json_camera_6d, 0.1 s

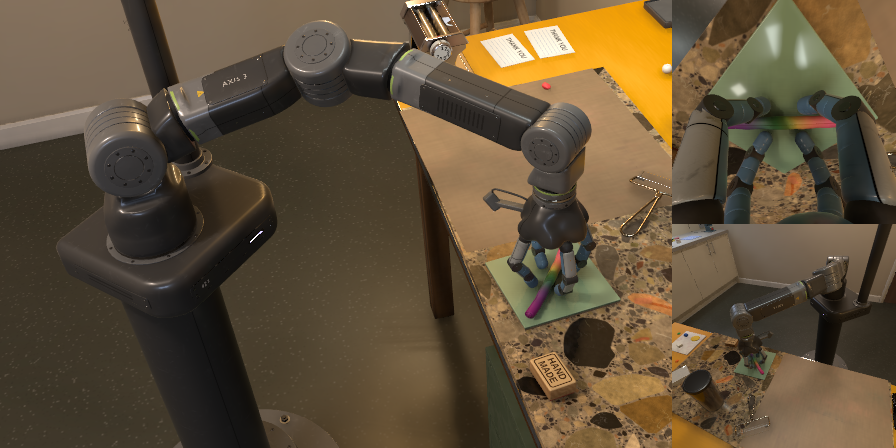R 327 75 1310, 13 76 64, 96 -26 11, 44, tips 0 -30 146, 30 0 146, 0 30 146, -30 0 146. Camera 1720, -14 -76 -64
{"arm": {"position": [0.327, 0.075, 1.310], "rotation": [-0.254, -0.595, 0.763, 0.958, -0.263, 0.113], "gripper": 0.044, "thumb": [0.000, -0.030, 0.146], "index": [0.030, 0.000, 0.146], "middle": [0.000, 0.030, 0.146], "ring": [-0.030, 0.000, 0.146]}}

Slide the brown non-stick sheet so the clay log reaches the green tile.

{"arm": {"position": [0.327, 0.069, 1.306], "rotation": [-0.254, -0.595, 0.763, 0.958, -0.263, 0.113], "gripper": 0.050, "thumb": [0.000, -0.032, 0.146], "index": [0.032, 0.000, 0.146], "middle": [0.000, 0.032, 0.146], "ring": [-0.032, 0.000, 0.146]}}
